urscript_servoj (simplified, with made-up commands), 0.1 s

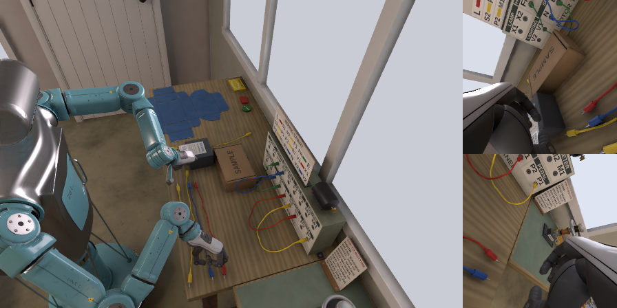R joints 50 38 -46 108 10 -111 48, 517 -324 885, -16 -40 -90, 92 -39 1, 12, tips 17 28 106, 17 67 107, 6 43 74. L joints 93 13 -102 95 49 -105 91, 516 113 886, -11 40 -91, -95 -30 -2, 8, tips 18 -30 106, 18 -64 108, 6 -44 74. Torso joints 273. Base. Camera 449 -691 1800, 22 65 -73, 96 -29 3
right: servoj([0.8746, 0.6638, -0.8006, 1.8935, 0.1664, -1.9428, 0.8424])
right: rq_move(222)
right: set_thumb([0.017, 0.028, 0.106])
right: set_index([0.017, 0.067, 0.107])
right: set_middle([0.006, 0.043, 0.074])
left: servoj([1.6242, 0.2268, -1.7870, 1.6532, 0.8524, -1.8409, 1.5964])
left: rq_move(232)
left: set_thumb([0.018, -0.030, 0.106])
left: set_index([0.018, -0.064, 0.108])
left: set_middle([0.006, -0.044, 0.074])
set_torso([0.273])
set_base([0.000, 0.000, 0.0000])

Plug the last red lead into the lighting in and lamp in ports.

right: servoj([0.8767, 0.5906, -0.8416, 1.7295, 0.1128, -1.8308, 0.8542])
right: rq_move(221)
right: set_middle([0.007, 0.044, 0.075])
left: servoj([1.5603, 0.1551, -1.8152, 1.4909, 0.8001, -1.7589, 1.5647])
left: rq_move(221)
left: set_thumb([0.017, -0.027, 0.106])
left: set_index([0.017, -0.066, 0.108])
